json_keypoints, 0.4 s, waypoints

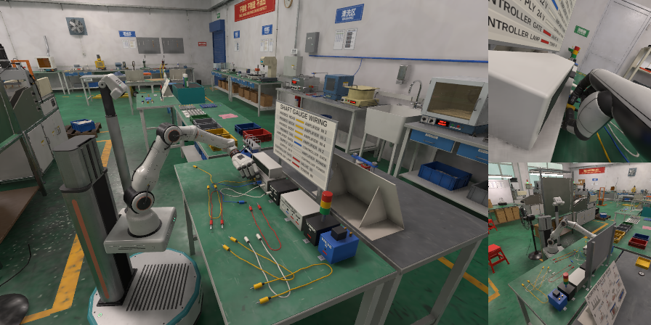R 666 205 853, 42 -29 -86, 29 -85 43, 0, tips 22 51 153, 26 81 157, 9 64 89, -14 60 79, -31 59 72. Base. Camera 539 -1045 1554, 4 91 -42, 100 -4 0
{"arm": {"points": [615.4, 240.4, 956.4, 662.7, 214.0, 848.9, 668.6, 196.9, 857.5], "thumb": [22.2, 51.4, 153.3], "index": [25.7, 81.1, 157.0], "middle": [9.1, 63.7, 88.7], "ring": [-14.5, 60.4, 79.5], "little": [-31.2, 59.4, 72.3]}, "base": [0.0, 0.0, 0.000]}

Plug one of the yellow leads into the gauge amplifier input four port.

{"arm": {"points": [616.0, 240.7, 956.3, 661.6, 218.1, 846.6, 670.3, 192.9, 859.4], "thumb": [22.8, 44.1, 153.4], "index": [24.6, 89.5, 156.2], "middle": [9.1, 62.7, 94.2], "ring": [-14.0, 57.8, 82.5], "little": [-31.2, 58.4, 74.3]}}
